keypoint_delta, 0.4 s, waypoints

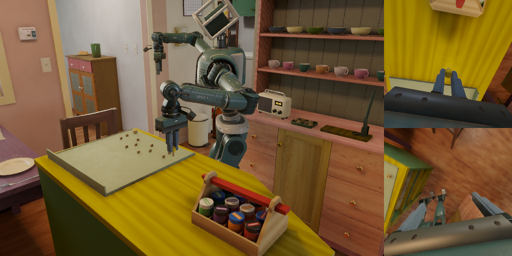R -213 323 1946, 0 100 0, 2 0 100, 110. L -75 440 999, 0 100 0, -73 0 -68, 15. Base. Camera 624, 0 34 94, 100 1 0

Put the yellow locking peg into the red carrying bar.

R500500500 L597494404507500504493500497 B500500500
